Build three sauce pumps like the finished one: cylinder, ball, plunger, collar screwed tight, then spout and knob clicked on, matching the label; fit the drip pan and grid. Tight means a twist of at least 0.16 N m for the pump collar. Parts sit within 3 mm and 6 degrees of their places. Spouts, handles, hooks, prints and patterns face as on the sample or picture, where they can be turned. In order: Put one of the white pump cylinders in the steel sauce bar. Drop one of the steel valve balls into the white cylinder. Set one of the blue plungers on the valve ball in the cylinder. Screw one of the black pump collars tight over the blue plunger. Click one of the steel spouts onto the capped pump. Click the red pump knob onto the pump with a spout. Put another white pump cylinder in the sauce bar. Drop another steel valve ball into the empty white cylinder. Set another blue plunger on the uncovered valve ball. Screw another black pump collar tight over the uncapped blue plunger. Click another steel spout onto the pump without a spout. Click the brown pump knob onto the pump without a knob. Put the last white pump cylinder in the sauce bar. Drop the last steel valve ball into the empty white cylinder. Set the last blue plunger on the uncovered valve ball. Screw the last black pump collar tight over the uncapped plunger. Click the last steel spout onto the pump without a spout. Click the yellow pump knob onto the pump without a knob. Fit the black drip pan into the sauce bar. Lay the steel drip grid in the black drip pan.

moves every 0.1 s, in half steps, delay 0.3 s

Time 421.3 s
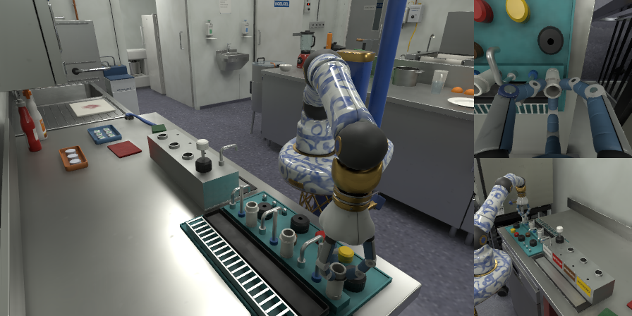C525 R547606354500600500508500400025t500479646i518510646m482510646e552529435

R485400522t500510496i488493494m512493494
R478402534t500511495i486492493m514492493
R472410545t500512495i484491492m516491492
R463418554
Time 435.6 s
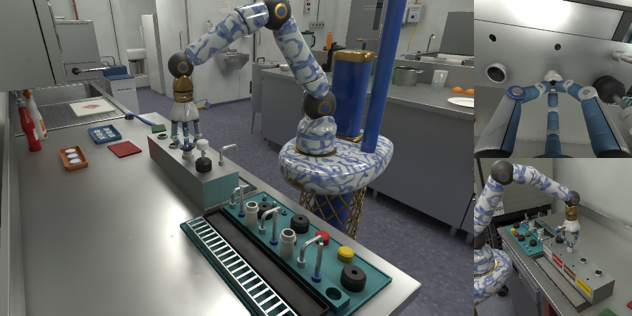C525 R459596475500600500520500402009t500487646i511506646m488507646e529498499

Rt500497500i502501500m498501500
Ri502501500m498501500
Ri503502500
Rt500499500
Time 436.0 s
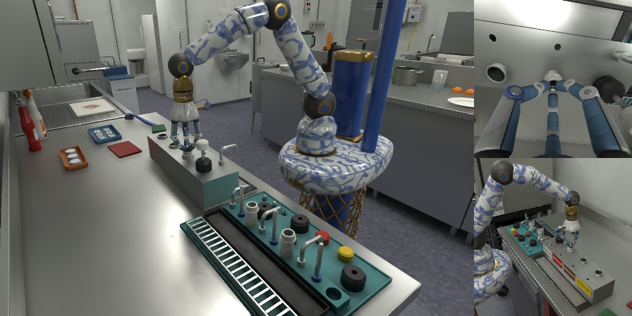C525 R459596475500600500520500402014t500485647i512507647m486508646e529498499

hold
hold
hold
R500478500t500498500i502501500m498501500
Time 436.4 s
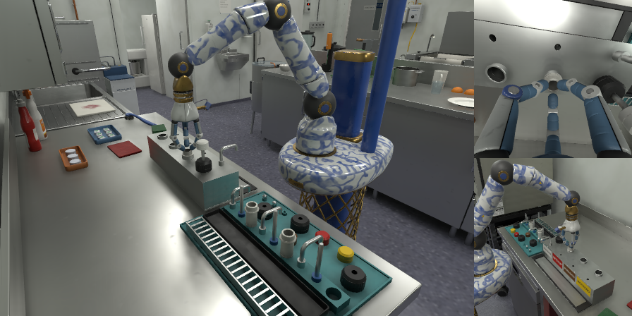C525 R459596475500600500520500402018t500483647i515509647m485509646e529498499

R503454499
R511432487t500498500
R520422471
R534430451500502500500
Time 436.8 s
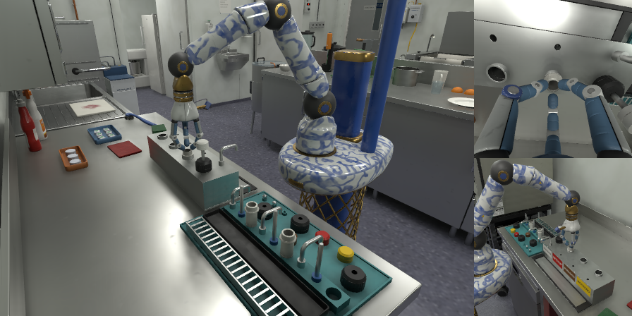C525 R459593475500600500520500402021t500482647i516509647m484509646e531497500

R547446435
R556466423501502498500
R559482416501504498500
R560494414
